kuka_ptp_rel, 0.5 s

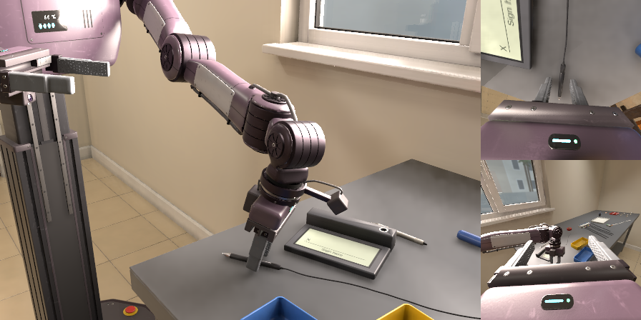R joints -5 4 27 138 -72 -16 -136, 472 -147 321, 77 63 -7, 63 -77 2, 110. L joints 56 -14 1 24 -4 -94 -142, 619 43 18, -24 -9 -97, 36 -93 0, 36. Torso joints 789. Camera 1043 -434 439, -65 66 -37, 72 70 0

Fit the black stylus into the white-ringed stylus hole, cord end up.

L: PTP_REL {A1 0.06, A2 0.07, A3 -0.01, A4 -0.36, A5 -0.03, A6 0.21, A7 0.00}
L: GRIP(0.1)
